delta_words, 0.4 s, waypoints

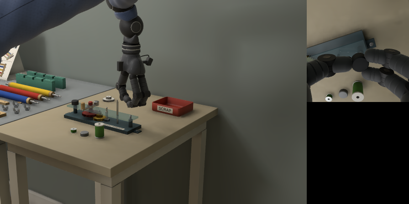R -67 417 1350, 0 100 0, 57 0 -82, 14, tips 0 -19 158, 15 19 160, -15 17 159. Base. Camera 506, 1 29 96, 100 -2 0

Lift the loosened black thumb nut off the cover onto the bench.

R right 21 down 36 away 68 tipaway 0 close 14t500506497i500494497m500496498 B500500500
